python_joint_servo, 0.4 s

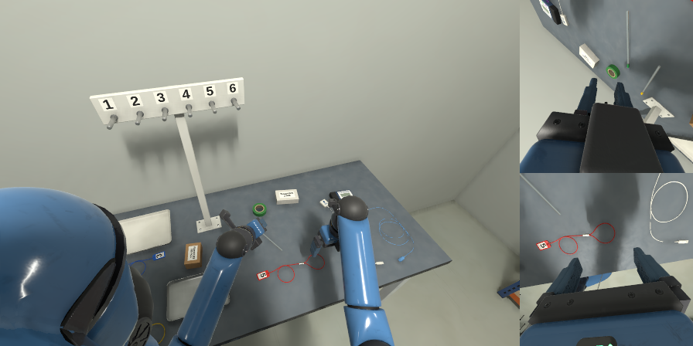R joints -26 26 86 3 -109 165, 538 17 143, 3 7 -100, 67 -74 -3, 94. L joints 5 -15 126 1 -63 -128, 495 253 156, 74 6 -67, -58 56 -59, 34. Torso joints 725. Base. Head 28 44. Camera 101 39 855, 63 33 -70, 47 -88 0
right.servo_j([-0.446, 0.458, 1.496, 0.053, -1.902, 2.878])
right.gripper.move(0.094)
left.servo_j([0.094, -0.263, 2.192, 0.010, -1.096, -2.236])
left.gripper.move(0.034)
torso.move(0.725)
base.move(0.000, 0.000, 0.000)
head.move(0.486, 0.776)

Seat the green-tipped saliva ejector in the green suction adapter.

right.servo_j([-0.448, 0.458, 1.497, 0.052, -1.902, 2.879])
left.servo_j([0.142, -0.105, 1.998, 0.107, -1.220, -1.744])
